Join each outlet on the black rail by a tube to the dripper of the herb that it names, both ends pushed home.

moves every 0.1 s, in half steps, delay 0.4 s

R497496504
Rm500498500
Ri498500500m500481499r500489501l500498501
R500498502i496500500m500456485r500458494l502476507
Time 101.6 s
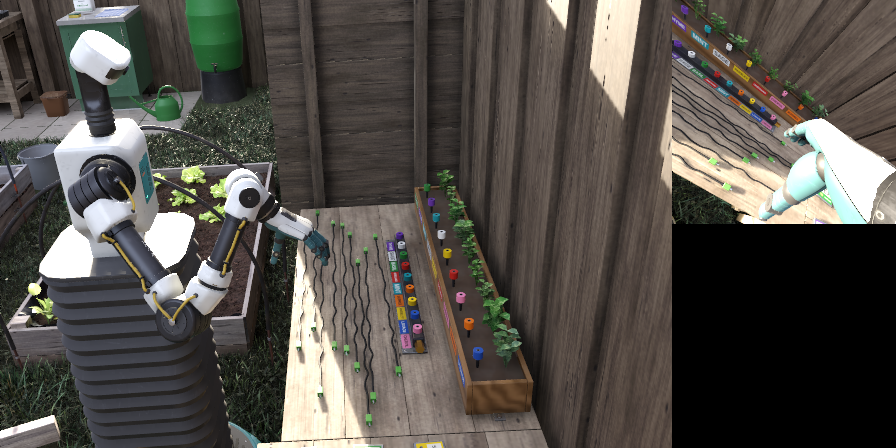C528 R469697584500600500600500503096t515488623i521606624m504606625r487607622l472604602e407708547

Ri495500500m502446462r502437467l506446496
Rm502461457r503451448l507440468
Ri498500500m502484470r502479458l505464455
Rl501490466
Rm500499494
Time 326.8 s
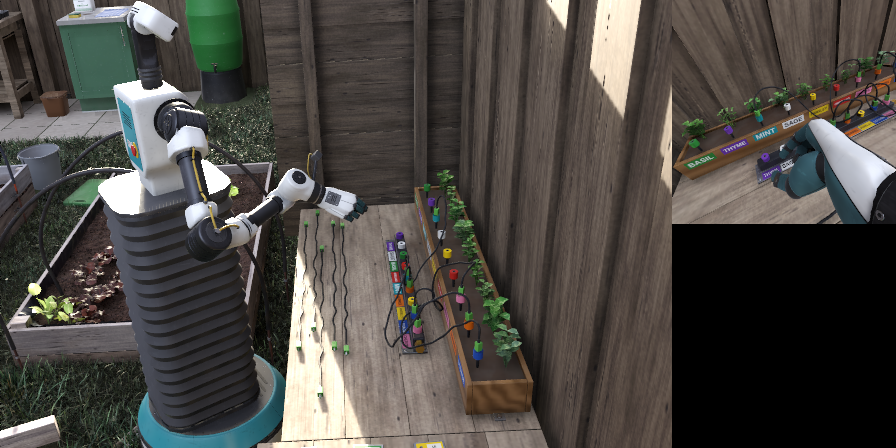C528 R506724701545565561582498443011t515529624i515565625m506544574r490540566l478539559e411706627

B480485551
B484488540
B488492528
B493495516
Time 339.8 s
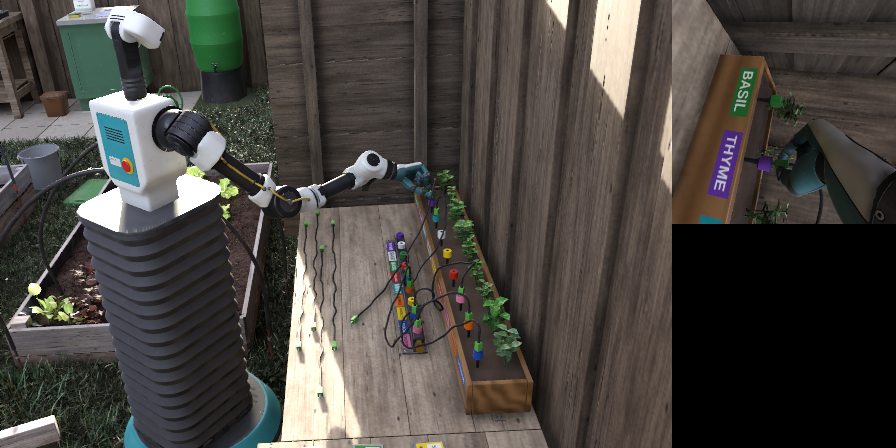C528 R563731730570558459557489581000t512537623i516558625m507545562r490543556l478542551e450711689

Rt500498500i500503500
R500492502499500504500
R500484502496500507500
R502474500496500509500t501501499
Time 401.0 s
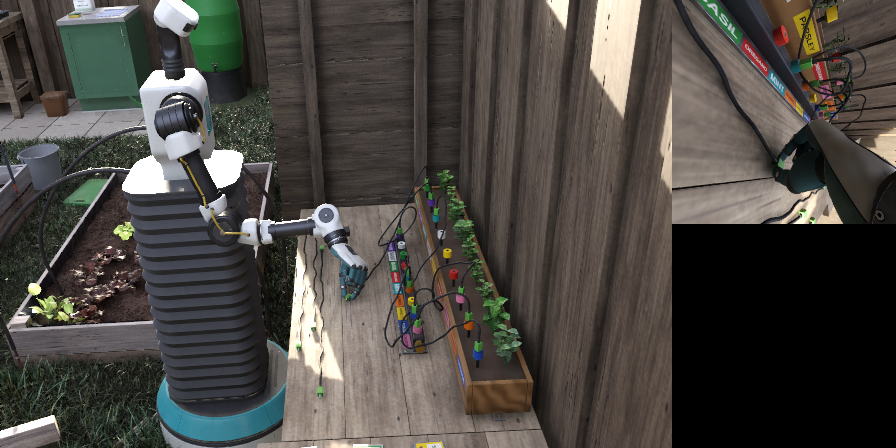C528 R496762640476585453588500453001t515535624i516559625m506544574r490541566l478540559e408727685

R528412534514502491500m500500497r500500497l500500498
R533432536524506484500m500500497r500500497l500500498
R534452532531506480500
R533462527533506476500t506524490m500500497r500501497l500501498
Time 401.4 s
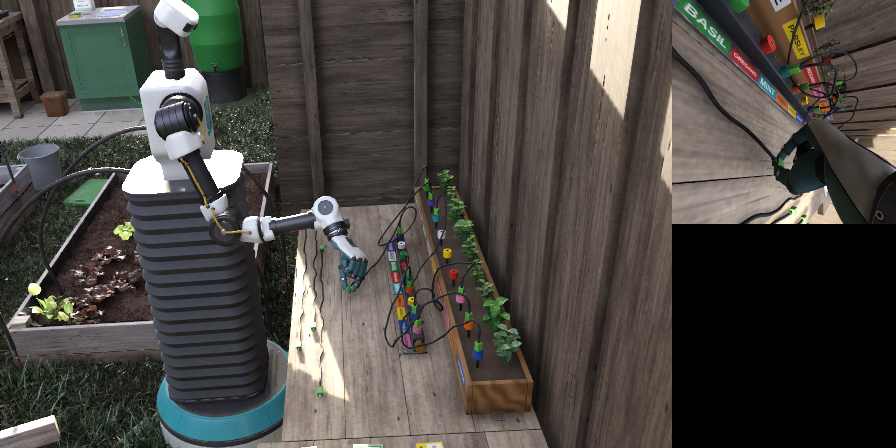C528 R497751642476585453589500453000t514537623i518558625m506544570r490540562l479540556e411726686

R532470525533506478500
R532470525531508478500m500500497l500501498
R531474527531508478500t505525489m500501498r499501499
R531476527533506476500
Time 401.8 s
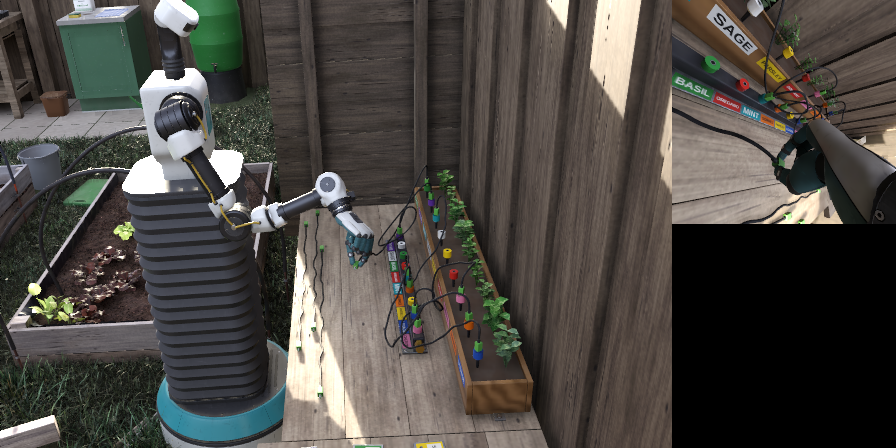C528 R504739649485594470587498451000t514537623i518558625m506544566r491540559l479540554e417723685

R532480525533506476500
R532482525532506476500t506525489r500502499l500501499
R529484526532506476500
R529486526532506476500
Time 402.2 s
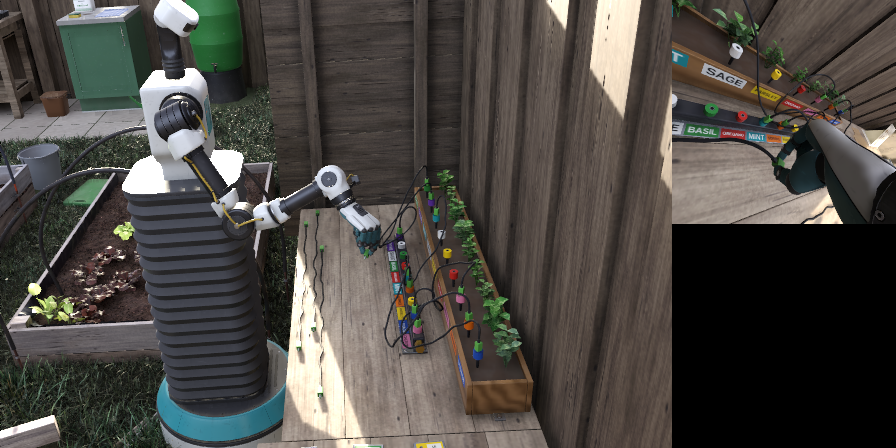C528 R512734655499600492584497445000t515537623i518558625m506545563r490542557l478541551e420721682

R529490526533506478500
R531492527533506478500
R531494527533506476500
R531496527532508476500
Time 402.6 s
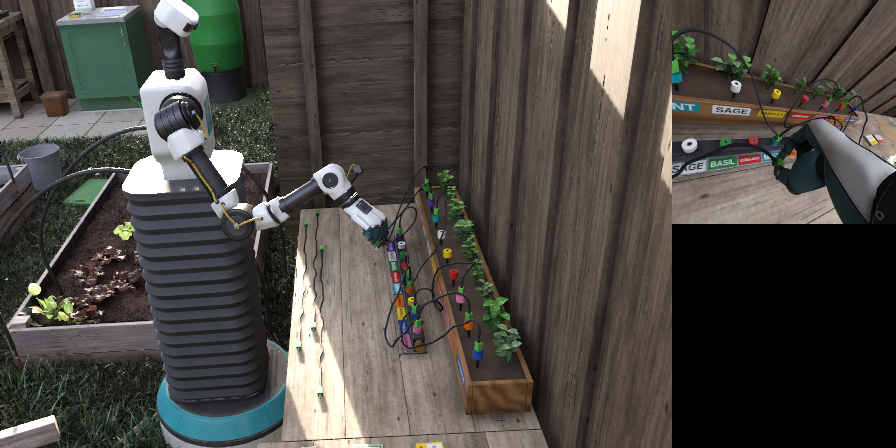C528 R519731661516598515581496441000t515537623i518558625m506545563r490543556l478542551e419720678

R531498527531508478500
R532506531531506478500
R537532536524504483500t507525489
R539558541517504487500
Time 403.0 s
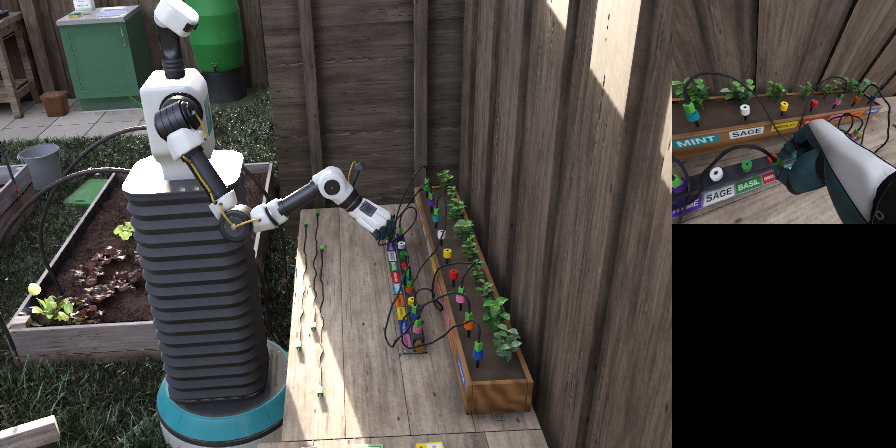C528 R526730667531588536578498437000t515537623i518558625m506545563r490544556l478542550e418720677

R528562532
R512550519
R503526507
R498508502
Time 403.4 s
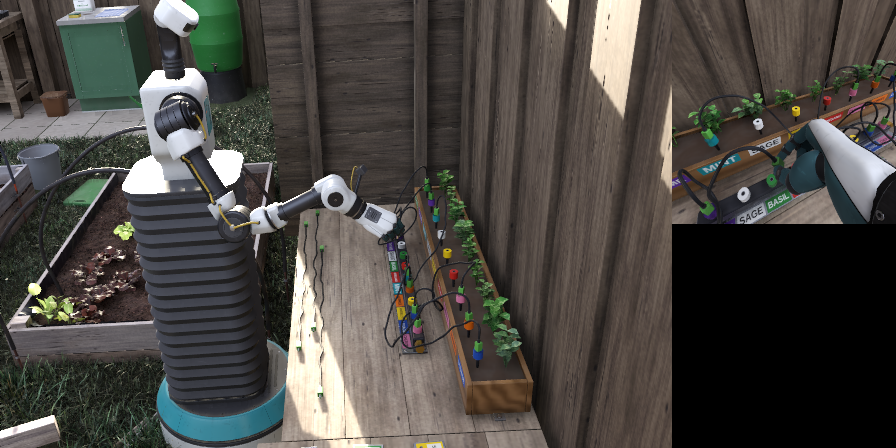C528 R534734674543575550575501434000t516537623i518558625m506545563r490544556l478542550e418722681

hold
hold
hold
R496502501499500496500
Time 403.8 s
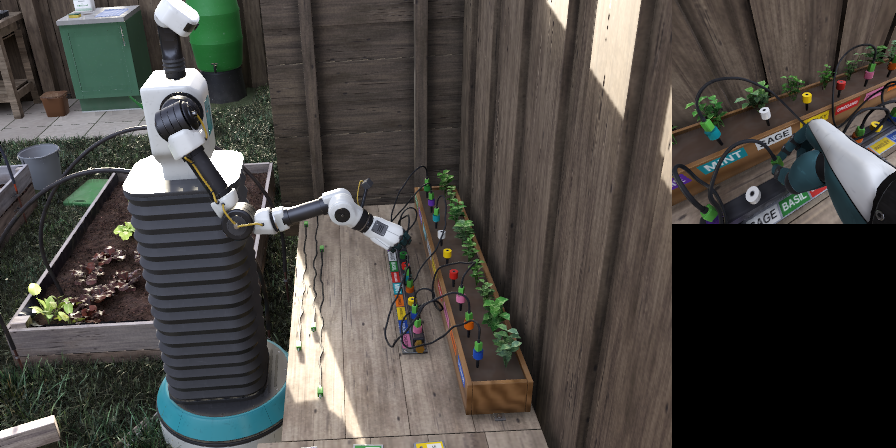C528 R538744677545573551574501433000t518537624i518558625m506545563r490544556l478542550e419722684

R492510500496498491500
R492514500t503525489
R496510501
R498510502498500498500
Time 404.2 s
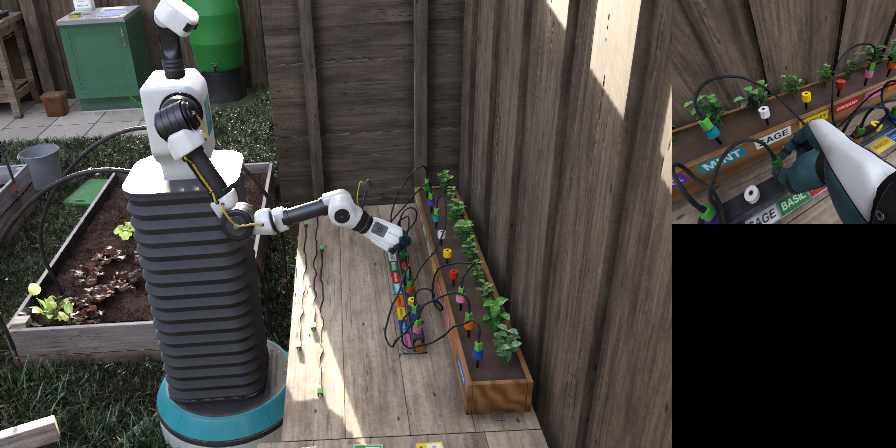C528 R537744677546573551574500433000t518537624i518558625m506545563r490544556l478542550e418723684

R497512504495500495500
R496510501496494491500
R494510499499490487500
R493514496503498484500
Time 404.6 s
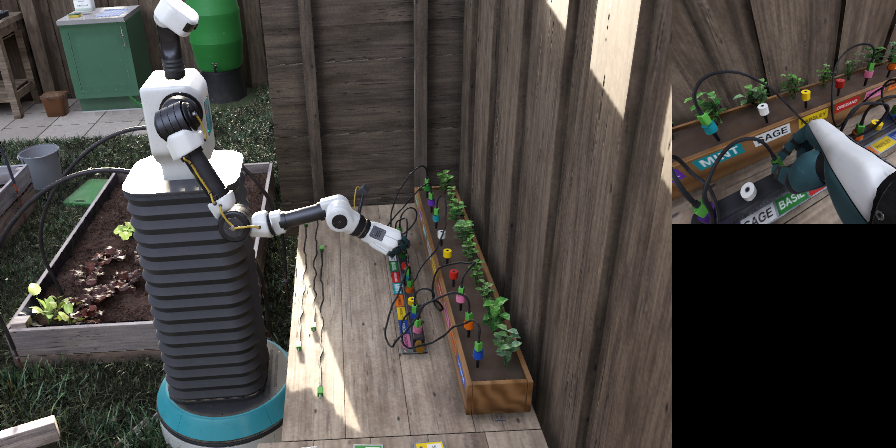C528 R537747677548572550575496434000t518537624i518558625m506545563r490544556l478542550e416724684

R490516498510510480500t501524490i503474488
R490520500515512479500
R489520502513508478500
R494520501507498487500
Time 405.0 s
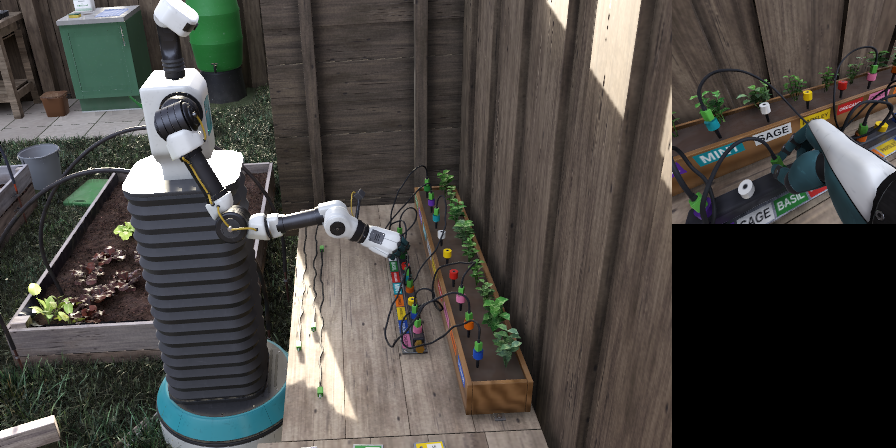C528 R536748676553568551576488436000t520537624i518558625m506545563r490544556l478542550e413725683

R496518501503492495500t498523490
R500516502500492500500
R499514504t496522490i505473487
hold
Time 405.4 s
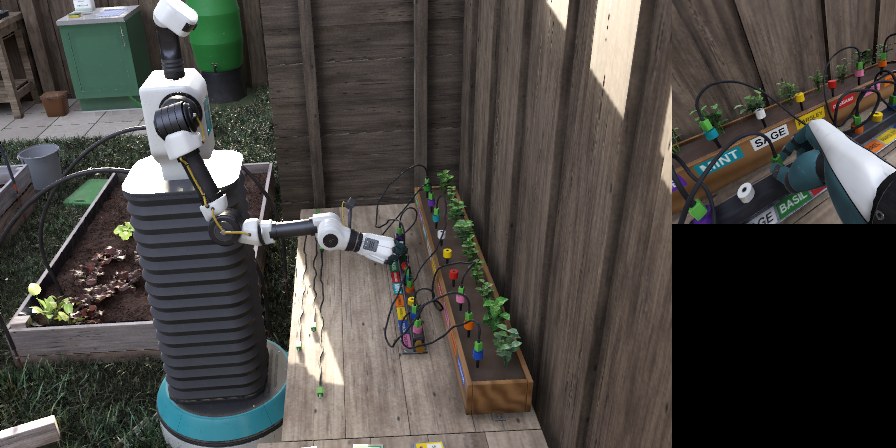C528 R535749676564555553571483432000t522538623i516559625m506545563r490544556l478542550e408727684

hold
Rt494521491
hold
hold
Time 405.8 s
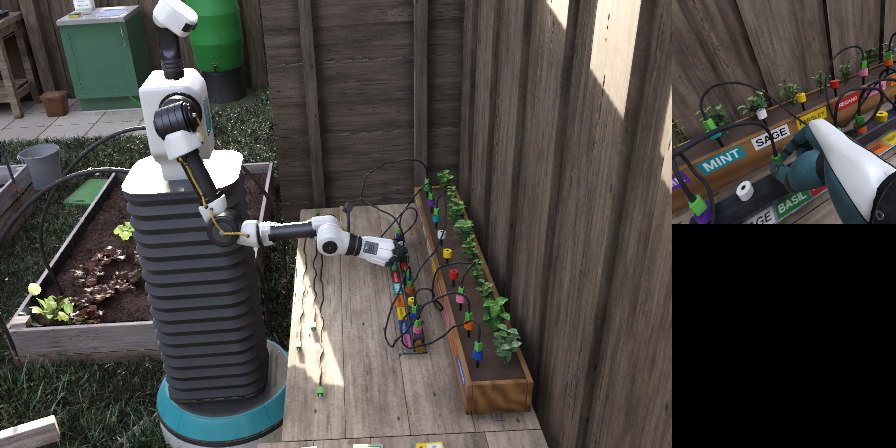C528 R535750675564554555573481434000t522538623i516559625m506545563r490544556l478542550e409726682

hold
hold
Rt493521491
hold
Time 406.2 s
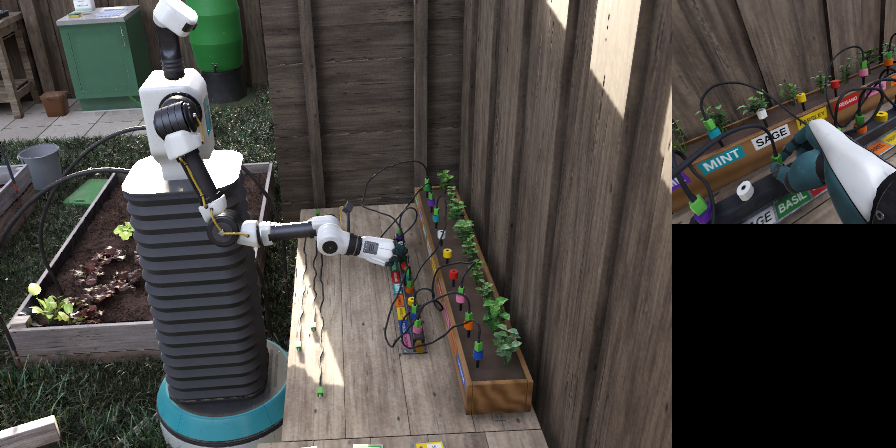C528 R535750675564554555573481434000t521538623i516559625m506545563r490544556l478542550e409726682

hold
hold
Rt492521490i505472486
hold
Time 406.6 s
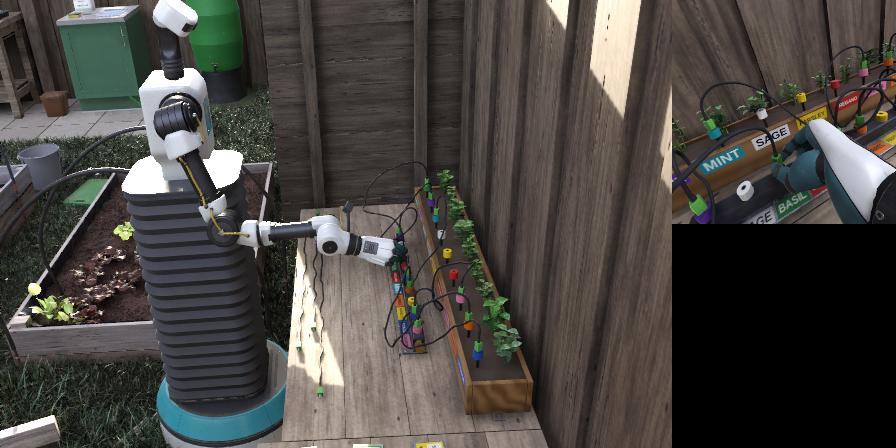C528 R535749675564554555573481434000t521538623i516559625m506545563r490544556l478542550e409726682

Rt494516494i504478491
R500506502t498506498i500493498
R500500500t501500500i499502500
R500500500t502498500i500504500
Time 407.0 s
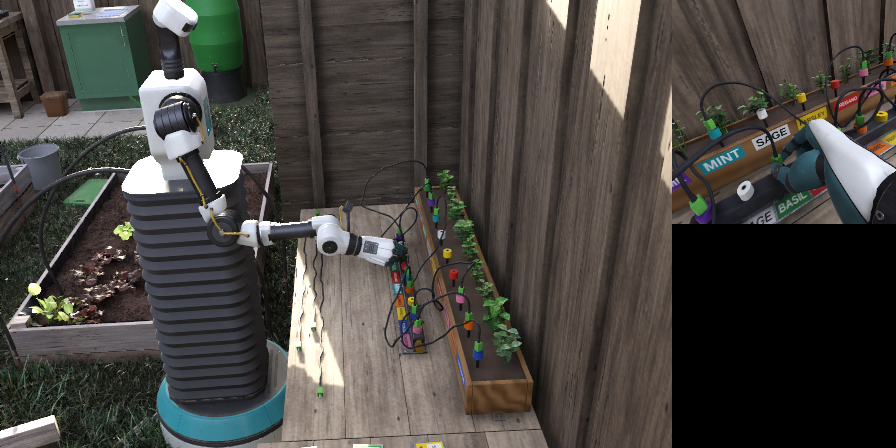C528 R535750675564554555573481434000t520537623i517558625m506545563r490544556l478542550e409726682

R502496502
R502490502504500503500
R502482502507500506500i499500500
R504476501512500511500i500499500
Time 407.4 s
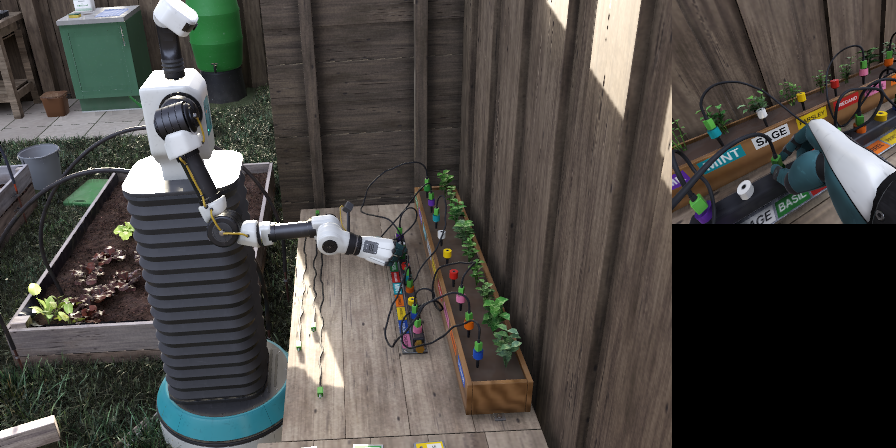C528 R535750675563555555573483434003t521535624i516561625m506545563r490544556l478542550e408726682

R506472501516500511500
R506472501516500511500t500501499
R504476501512500511500
Rt498499500m500499503r500498502l500499502
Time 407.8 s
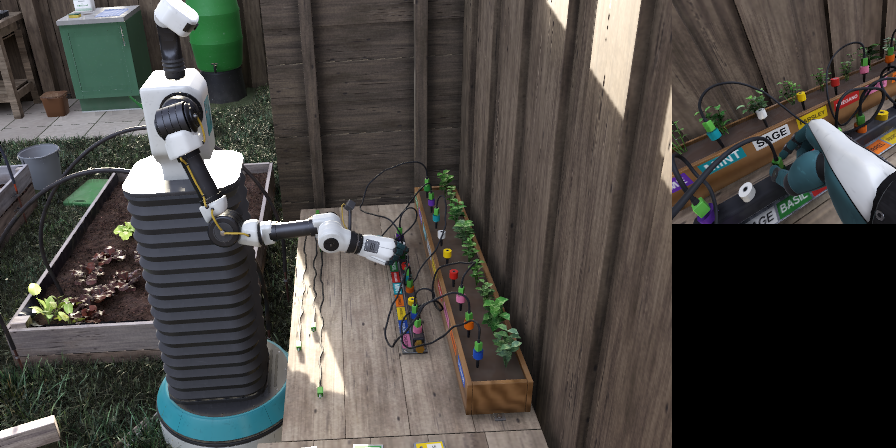C528 R536748675560555558574489434005t521533624i515562625m506545563r490544556l478542550e409726681

R500492502504498503500t496497501i499501500m500500504r500499504l500499503
Rt496497501m500498505r500498507l501498506
R498494502t497497501m500499506r500500504l501499503
Rm500500504r500500502
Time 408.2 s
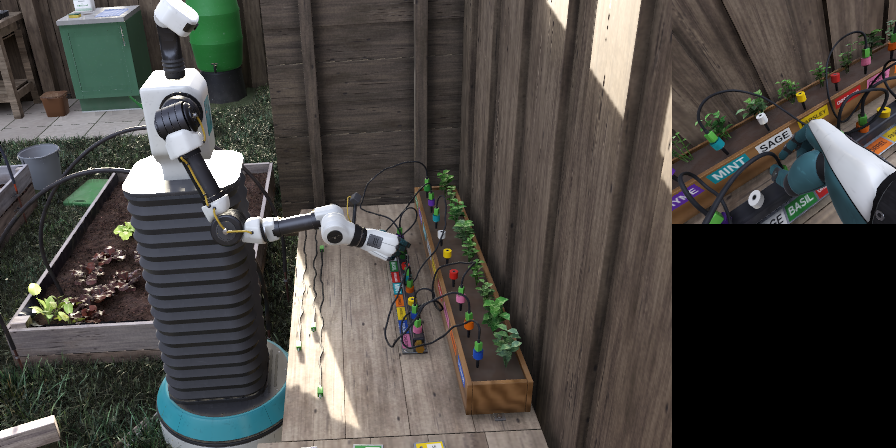C528 R537744675557554562574500433004t520534623i516562625m506545563r490543556l478542551e412724679

R496496501t498504500i500495500m500501506r500499504l500499504
R493498503
R493498503t499505500i500495500
Rt500504500i501495500
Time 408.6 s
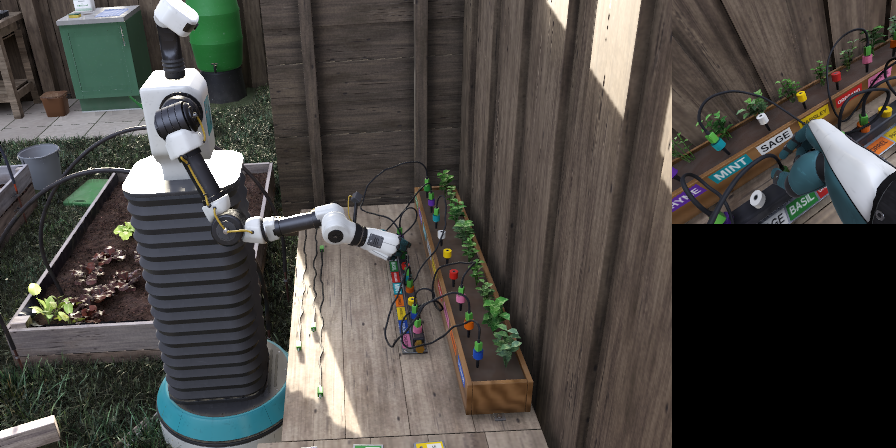C528 R537743676556553564575501434007t516531624i515563625m506543570r490542562l479540556e412724678

Rt500504500i501495500
R498498502t500504500i501495500
Rt500501500i500498500
R499498504t501509497i502490496m500500499r500500499l501500499
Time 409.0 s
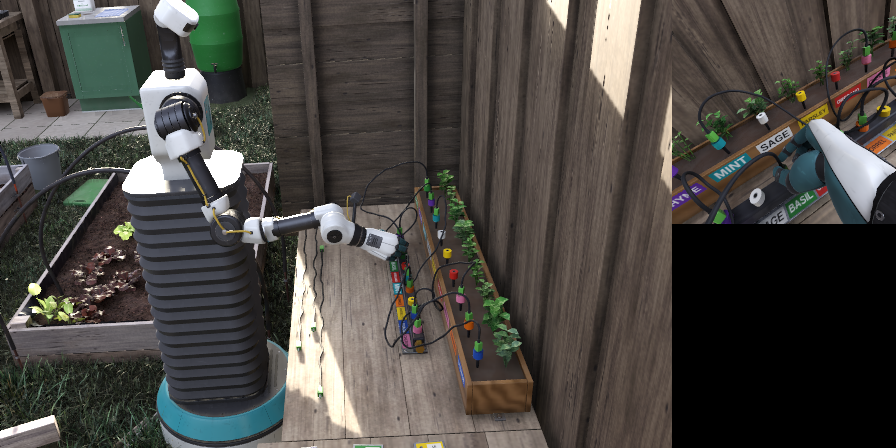C528 R536744676556553563575500434000t515536624i516557626m506544574r490540566l478539560e411724678

R501504506t502518494i503482493m500500497r500500497l501500497
R501508506t502522492i504478491
R501510506m500500497r500500497l501500497
Rm500500497r500500497l501501497
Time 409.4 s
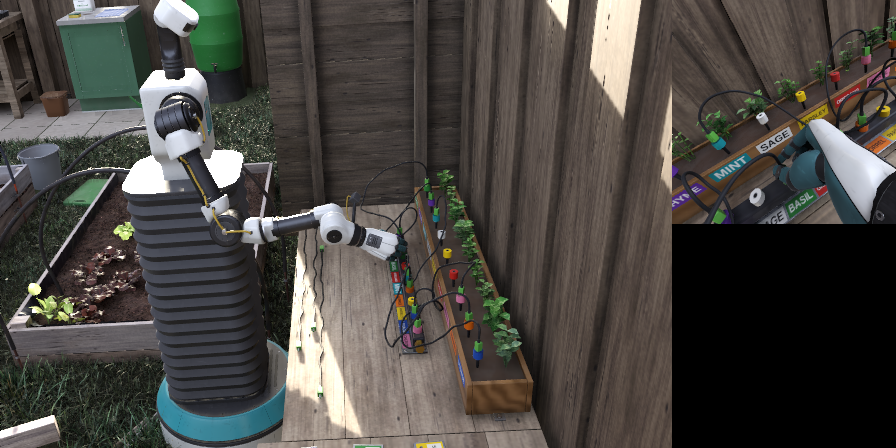C528 R536744676556553563575500434000t516538624i517555626m506544574r490540565l479539559e411724678

Rm500500497
Rm500500497r500500497l500500498
Rm500500497l500500498
Rm500500497r500501497l500500498
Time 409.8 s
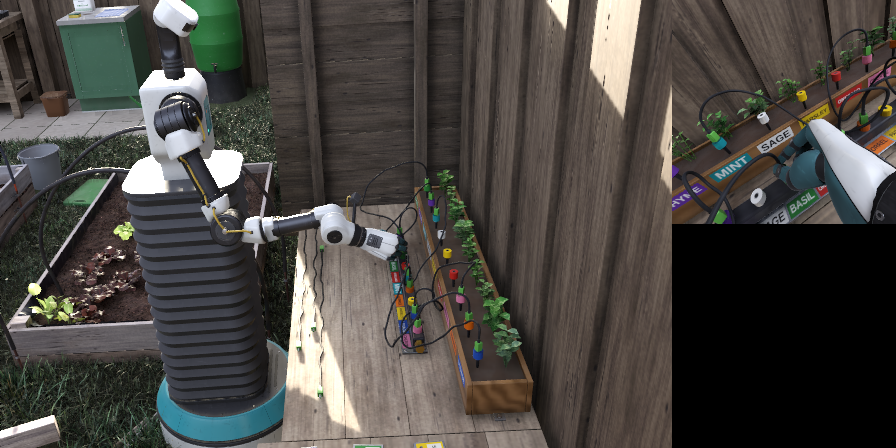C528 R536744676557553563575500434000t516538625i516554626m506544570r490540562l479539555e412724679

R498512502
R498520502m500500497l500501499
R496530501r499501499
R494538501
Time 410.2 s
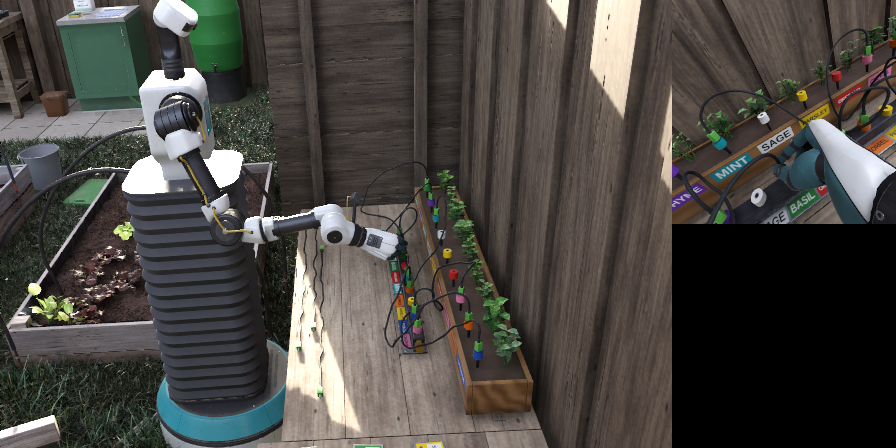C528 R536744676557553563575500434000t516538625i516554626m506544566r490540558l479540553e412724679

R492544500i504478490m500501499r500501499l500501499
R494542501
R494544501
R494542501
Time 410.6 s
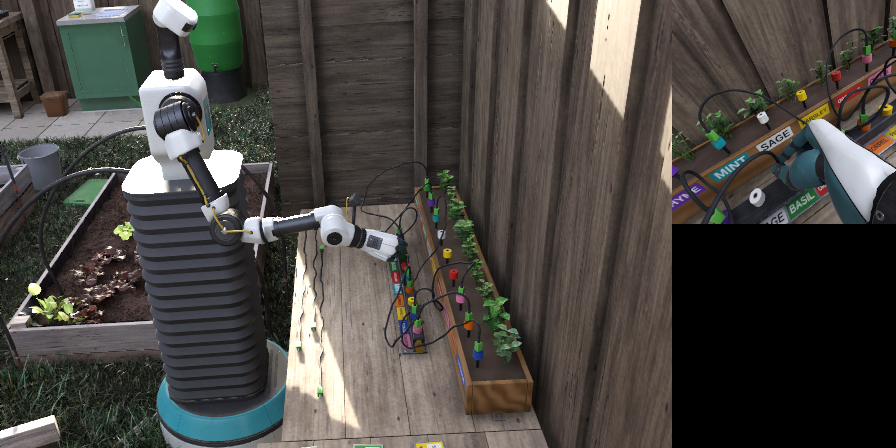C528 R536746676557552563575499434000t517539625i516554626m507544563r490542557l479541552e411724679

hold
hold
hold
R497524504
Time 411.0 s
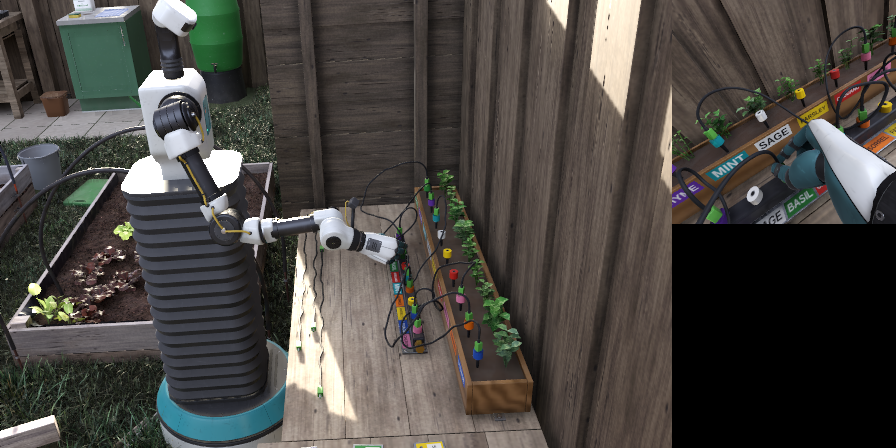C528 R536746676558551564575498434000t519538625i518554626m506545563r490542556l478541551e411724679

R501510504
R503500505
R503490505
R503486505
R505480505
hold
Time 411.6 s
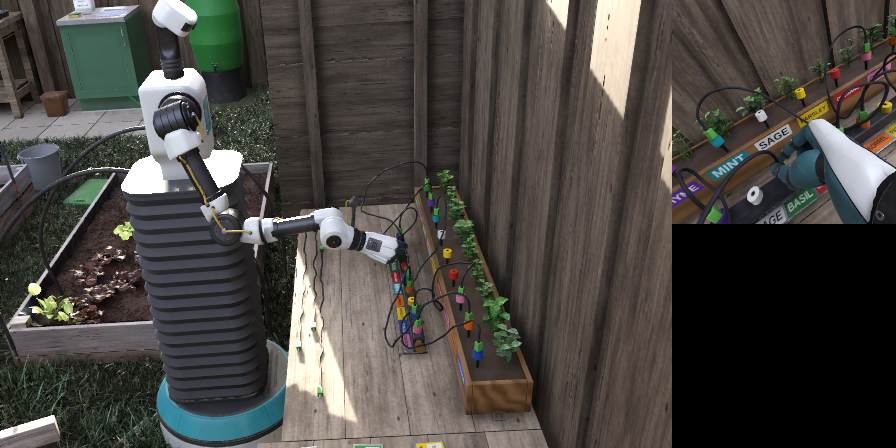C528 R536746676557552564575500434000t519538625i518554626m506545563r490542556l478541551e412724679

hold
hold
hold
Rr499501499
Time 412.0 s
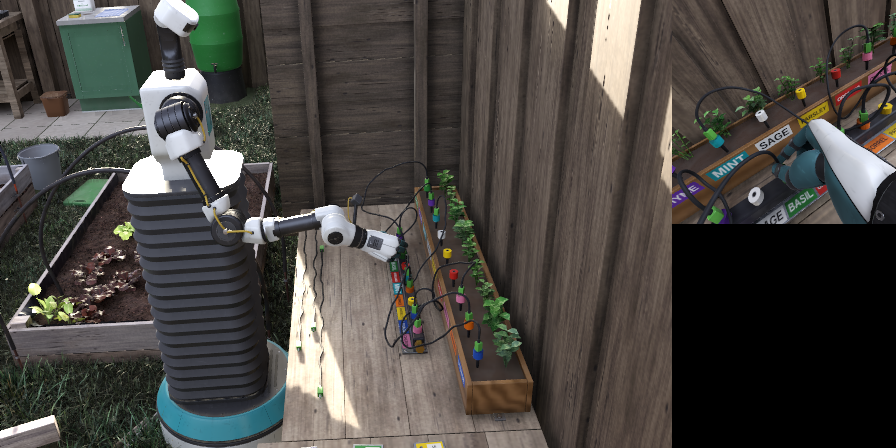C528 R537745676556554563575501434000t517538625i517554626m506545563r490542556l478541551e412724679

hold
R502486502
R502484502
R504484503
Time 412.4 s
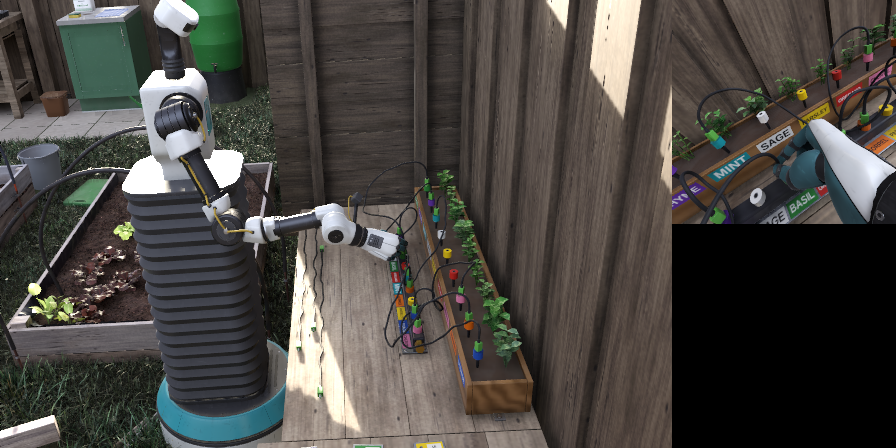C528 R537744676556554563575501434000t516539625i517553626m506545563r490542556l478541551e412724679

hold
hold
hold
R500490502t502519492i503483492r500500501
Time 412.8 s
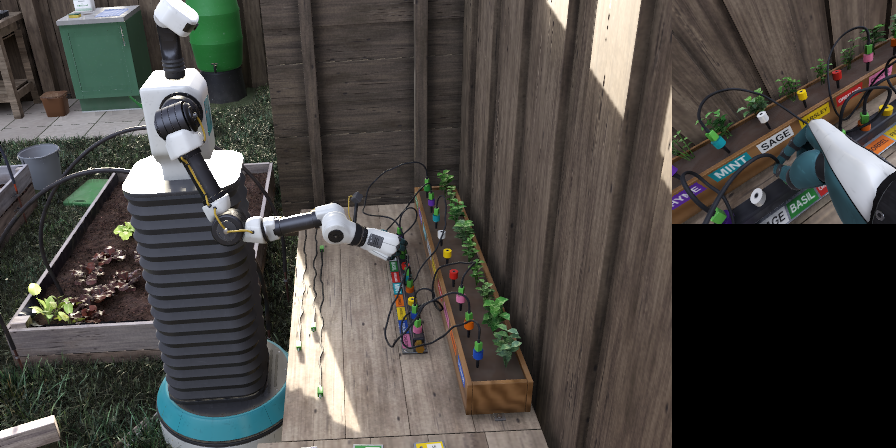C528 R537744676555554563575501434000t515539625i517552625m506545563r490543556l478541551e412724679

R500494502t501509496i501494496m500499504r500499502l500499501
Rt500496499i499507500m500499508r500498506l501498505
R494492499t500490500i498512500m500499506r501497507l501498508
R482488486t501490500i498511500r500499507
R468486469m500500502
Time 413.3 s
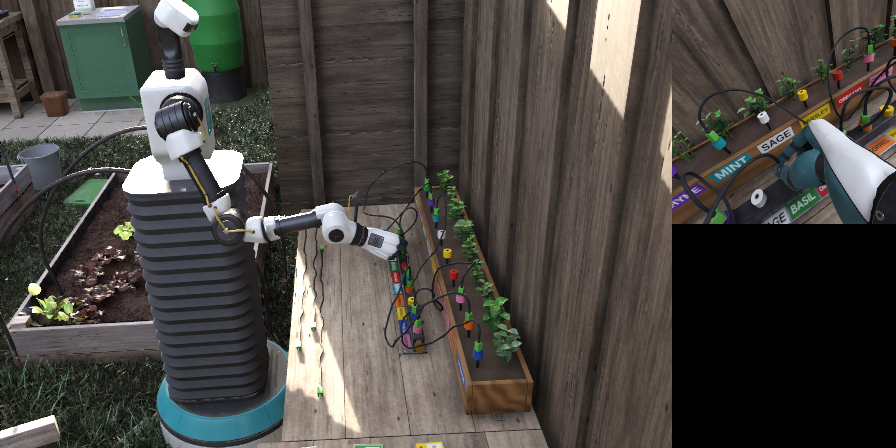C528 R537744676556554563575501434000t515539624i517552625m507545564r490542557l478541551e412724679

R451472451t501498500i500503500r500500502
R438454446m500500502r500500501l500500501
R431434459498496500500i500499500m500500502
R431424480496492501500m500500502
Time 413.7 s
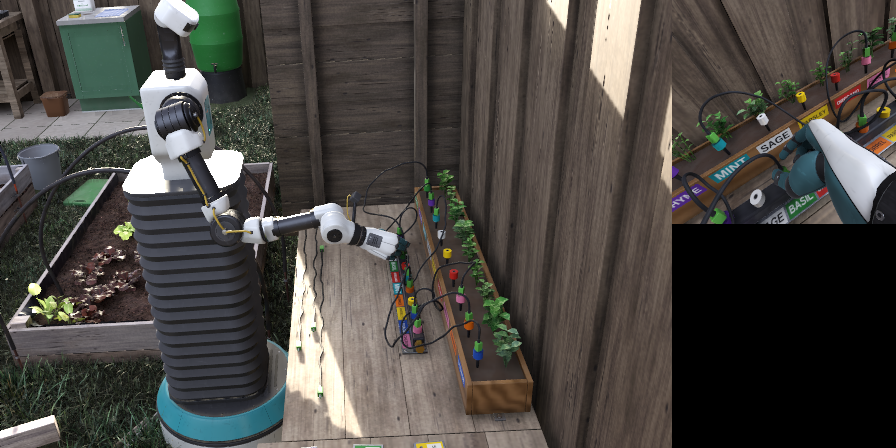C528 R534742673556553563575500433010t515529624i515565625m507544570r490540565l479539559e409724676

R428440512491480502500
R425470538489470504500m499500501
R422492549487464505500
R426504552486464507500m500500501
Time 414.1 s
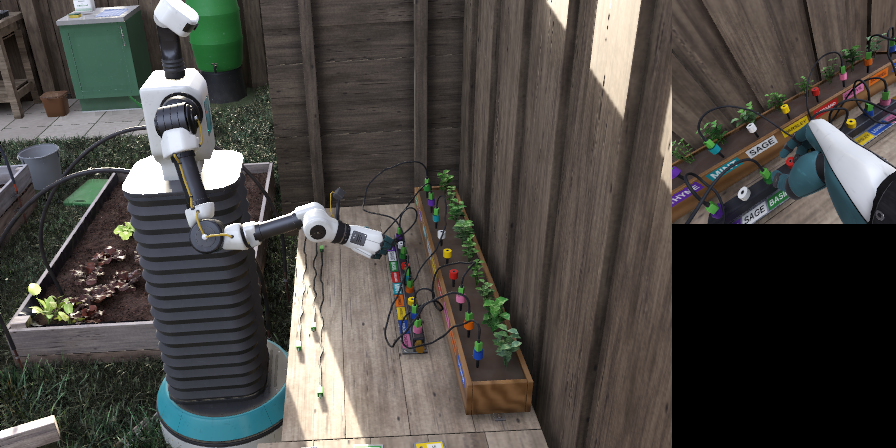C528 R521731664555554564576499435011t516529624i515565625m507544573r490540566l479539560e397720659

R428512552486464507500
R427520554487464505500
R428526552485462505500
R430530553485462505500
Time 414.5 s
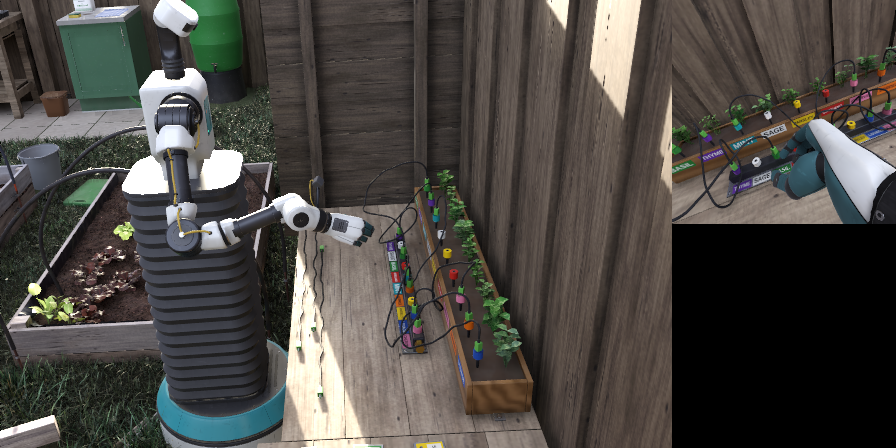C528 R506728672538562569588497453010t516529624i515565625m506543574r490540566l479539560e385713647

R431536555485464505500
R431544555486466507500
R442558553489470506500
R457568548491478504500
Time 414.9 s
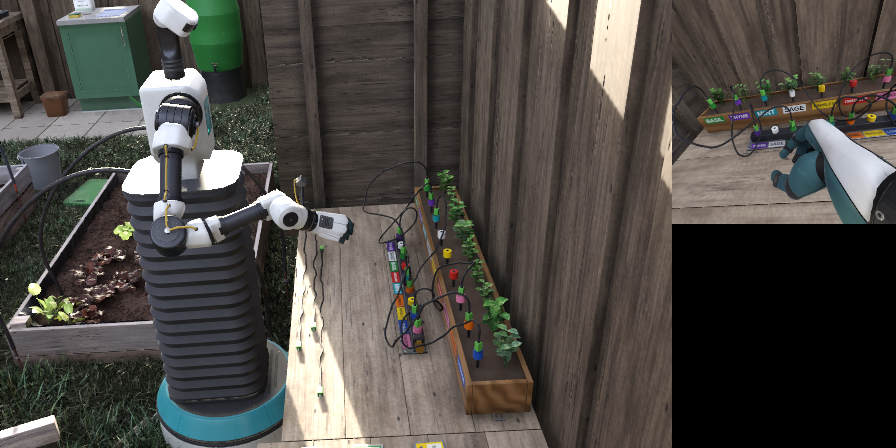C528 R490734683518570569597497477010t516529624i515565625m507543574r490540566l479539560e378708641

R478566538495488503500
R493550525
R500528512500498500500
hold
